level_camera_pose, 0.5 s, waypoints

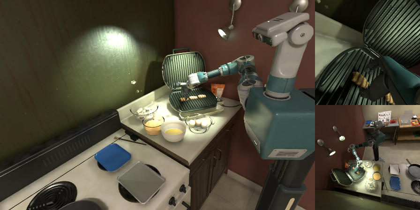R 170 593 1179, -3 99 15, -18 -15 97, 44, tips 15 17 124, 24 76 125, 6 76 125, -10 40 66, -21 39 59. Base. Camera 714, -4 49 87, 100 7 0
R543648545497599515482485597044t500500500i500500500m500500500r500500500l500500500 B500500500

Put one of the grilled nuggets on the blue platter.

R541656545498599515483485597044r500500499
